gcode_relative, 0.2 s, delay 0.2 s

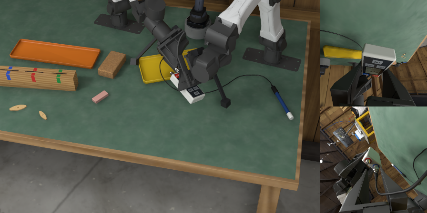R 361 52 136, 50 83 -23, -43 1 -90, 34. L 408 112 117, -14 -71 -70, 86 -43 27, 55. Camera 1505 527 1250, -63 -29 -72, -39 92 -4

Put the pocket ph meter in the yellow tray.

T1 G91 G1 X-0.7 Y2.2 Z-3.5 A-8.7 B-12.6 C4.9 S23.5
T2 G91 G1 X0.0 Y0.0 Z0.0 A0.0 B0.0 C0.0 S44.4
